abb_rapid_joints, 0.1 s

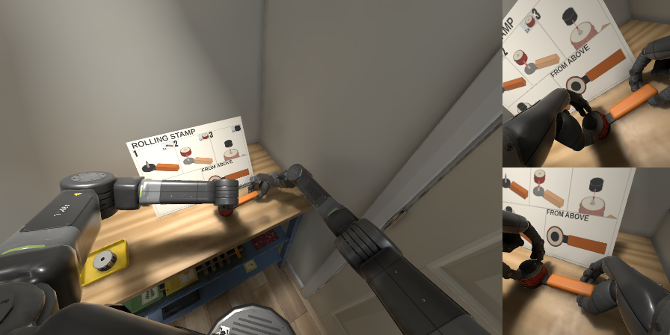R joints 52 -4 -52 33 85 -50 -22, 535 110 19, -37 43 -83, 76 65 0, 23, tips 15 28 124, 23 65 125, 6 66 125, -11 43 56, -22 42 50. L joints 60 41 -89 107 27 -92 113, 448 208 53, 1 -1 -100, -75 -66 0, 37, tips 15 -21 124, 24 -73 125, 6 -72 125, -10 -40 66, -22 -39 60. Torso joints 387. Base. Camera 71 19 661, 68 15 -71, 22 -98 0
T_ROB_R: MoveAbsJ [52.4,-3.9,-52.4,32.5,85.3,-49.7,-22.3], vmax, fine, tool0;
T_ROB_R: g_MoveTo 22.6;
T_ROB_R: Set_thumb [15.1,27.9,124.3];
T_ROB_R: Set_index [23.2,65.3,125.2];
T_ROB_R: Set_middle [6.0,65.7,124.9];
T_ROB_R: Set_ring [-10.5,43.3,55.6];
T_ROB_R: Set_little [-21.9,41.6,50.4];
T_ROB_L: MoveAbsJ [59.7,40.7,-89.5,107.4,27.4,-92.4,113.4], vmax, fine, tool0;
T_ROB_L: g_MoveTo 37.2;
T_ROB_L: Set_thumb [15.2,-20.6,124.3];
T_ROB_L: Set_index [24.1,-73.1,125.3];
T_ROB_L: Set_middle [6.4,-72.5,125.1];
T_ROB_L: Set_ring [-10.2,-39.9,66.0];
T_ROB_L: Set_little [-21.6,-38.7,59.9];
Set_torso [387.0];
Set_base [0.0,0.0,0.0];

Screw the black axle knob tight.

T_ROB_R: MoveAbsJ [52.4,-4.0,-52.5,32.3,85.2,-49.6,-22.3], vmax, fine, tool0;
T_ROB_R: g_MoveTo 7.1;
T_ROB_R: Set_thumb [17.1,49.8,117.4];
T_ROB_R: Set_index [22.1,55.1,122.2];
T_ROB_R: Set_middle [5.7,55.9,121.8];
T_ROB_R: Set_ring [-10.2,42.8,55.8];
T_ROB_R: Set_little [-22.0,41.6,50.1];
T_ROB_L: MoveAbsJ [56.9,33.8,-83.5,100.2,31.9,-106.2,127.2], vmax, fine, tool0;
T_ROB_L: g_MoveTo 37.4;
T_ROB_L: Set_thumb [14.4,-20.8,124.4];
T_ROB_L: Set_ring [-10.2,-39.9,65.8];
T_ROB_L: Set_little [-21.3,-38.6,59.9];
Set_base [0.0,0.1,0.0];
